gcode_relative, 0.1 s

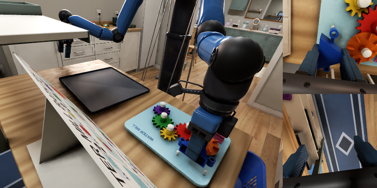R 489 -489 52, 17 -9 -98, -10 -99 7, 94. L 639 482 87, 0 -1 -100, -100 6 0, 43. Camera 938 516 377, -69 -51 -51, -64 76 9

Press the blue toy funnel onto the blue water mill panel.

T2 G91 G1 X0.2 Y-0.6 Z-8.5 A0.0 B0.0 C0.0 S33.2
